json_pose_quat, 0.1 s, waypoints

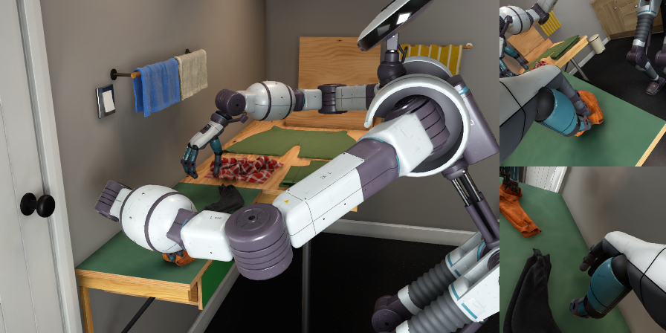R 756 -165 901, 0 -1 -100, 71 70 -1, 61, tips 21 17 153, 30 99 154, 6 98 154. L 689 260 811, -8 -19 -98, 40 89 -21, 0, tips 21 -46 154, 30 -65 155, 5 -60 153. Base. Camera 110 1500 1491, 27 -91 -31, -96 -27 -2
{"right": {"position": [0.756, -0.165, 0.901], "rotation": [0.001, 0.385, 0.923, -0.004], "gripper": 0.061, "thumb": [0.021, 0.017, 0.153], "index": [0.030, 0.099, 0.154], "middle": [0.006, 0.098, 0.154]}, "left": {"position": [0.689, 0.260, 0.811], "rotation": [0.022, -0.209, -0.972, 0.102], "gripper": 0.000, "thumb": [0.021, -0.046, 0.154], "index": [0.030, -0.065, 0.155], "middle": [0.005, -0.060, 0.153]}, "base": [0.000, 0.000, 0.000]}

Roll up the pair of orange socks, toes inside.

{"right": {"rotation": [0.000, 0.392, 0.920, -0.004], "gripper": 0.062, "index": [0.029, 0.098, 0.154], "middle": [0.006, 0.099, 0.154]}, "left": {"position": [0.687, 0.256, 0.822], "rotation": [0.012, -0.202, -0.978, 0.061], "thumb": [0.026, -0.085, 0.137], "index": [0.028, -0.038, 0.143], "middle": [0.007, -0.052, 0.148]}}
